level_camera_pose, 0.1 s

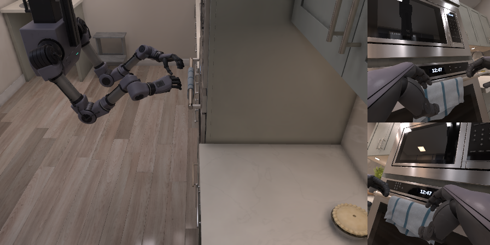R -66 745 1443, 49 63 61, 74 -67 10, 46, tips 15 16 124, 23 77 125, 5 78 125, -14 77 122, -34 78 109. L -59 745 1649, 40 58 -71, -73 67 14, 46, tips 15 -16 125, 23 -77 125, 5 -77 125, -13 -77 122, -35 -80 109. Base. Camera 1788, -1 56 83, 100 1 0
R484686611549563561574433510046t500500500i500500500m500500500r500500500l500500500 L485686662540558429427567514046t500500500i500500500m500500500r500500500l500500500 B500500500

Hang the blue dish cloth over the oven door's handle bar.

R476683605547567558577437511047i500501500r500501501 L478684668538563432424563516046m500499500l500501500
